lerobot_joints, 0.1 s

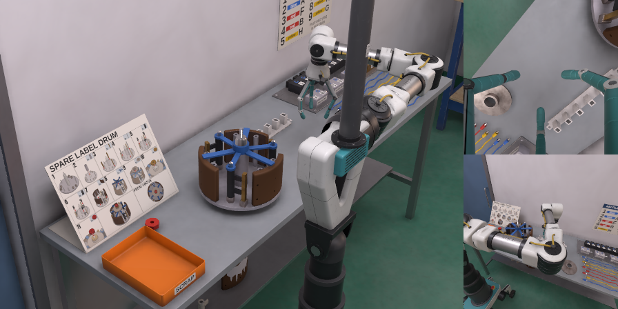R joints 113 94 -107 118 91 -94 10, 403 -533 193, 1 2 -100, 97 24 1, 80, tips 0 -46 200, 40 23 199, -40 23 199. Torso joints 395. Base. Camera -716 1335 1463, 52 -65 -56, -78 -63 1
{"j1.pos": 112.6, "j2.pos": 93.5, "j3.pos": -107.0, "j4.pos": 117.6, "j5.pos": 91.5, "j6.pos": -93.8, "j7.pos": 10.4, "grip.pos": 45, "thumb_x.pos": 0.0, "thumb_y.pos": -46.3, "thumb_z.pos": 199.6, "index_x.pos": 40.1, "index_y.pos": 23.0, "index_z.pos": 199.3, "middle_x.pos": -39.8, "middle_y.pos": 22.9, "middle_z.pos": 199.2, "t1.pos": 395.1, "forward.pos": 0.0, "left.pos": 0.0, "turn_left.pos": 0.0}

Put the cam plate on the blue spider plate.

{"j1.pos": 111.0, "j2.pos": 96.4, "j3.pos": -109.8, "j4.pos": 109.9, "j5.pos": 88.0, "j6.pos": -90.2, "j7.pos": 0.0, "grip.pos": 46, "thumb_x.pos": 0.0, "thumb_y.pos": -46.7, "thumb_z.pos": 199.2, "index_x.pos": 40.4, "index_y.pos": 23.1, "index_z.pos": 199.4, "middle_x.pos": -40.2, "middle_y.pos": 22.9, "middle_z.pos": 199.2, "t1.pos": 394.9, "forward.pos": 0.0, "left.pos": -0.3, "turn_left.pos": 0.0}
